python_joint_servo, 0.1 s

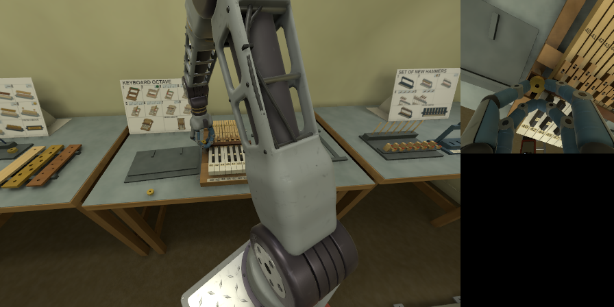R joints 9 31 105 -1 49 83, 808 -82 98, -8 0 -100, -1 -100 0, 18, tips 17 -16 146, 18 18 146, -18 4 145, -18 -5 145. Torso joints 385. Base. Head -35 43. Camera 289 142 542, 60 -42 -68, -58 -82 0
arm.servo_j([0.153, 0.536, 1.830, -0.012, 0.854, 1.440])
arm.gripper.move(0.018)
arm.move_thumb(0.017, -0.016, 0.146)
arm.move_index(0.018, 0.018, 0.146)
arm.move_middle(-0.018, 0.004, 0.145)
arm.move_ring(-0.018, -0.005, 0.145)
torso.move(0.385)
base.move(0.000, 0.000, 0.000)
head.move(-0.614, 0.742)

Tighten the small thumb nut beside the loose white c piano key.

arm.servo_j([0.154, 0.536, 1.830, -0.002, 0.854, 1.529])
arm.gripper.move(0.002)
arm.move_thumb(0.019, 0.016, 0.126)
arm.move_index(0.018, -0.028, 0.114)
arm.move_middle(-0.018, -0.038, 0.108)
arm.move_ring(-0.018, 0.037, 0.110)
